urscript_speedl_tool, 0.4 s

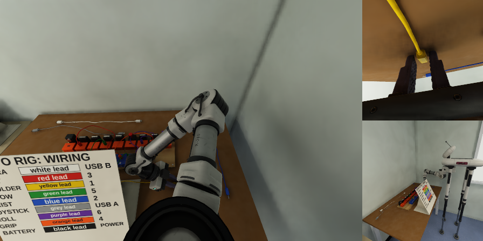R -25 665 235, 70 71 -7, 10 0 99, 21. Base. Camera 1481, 0 72 69, 100 0 0

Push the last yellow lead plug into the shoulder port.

speedl(in_tool([0.000, 0.000, 0.000, 0.00, 0.00, 0.00]), a=5)
rq_move(255)
set_base([0.000, 0.000, 0.000])
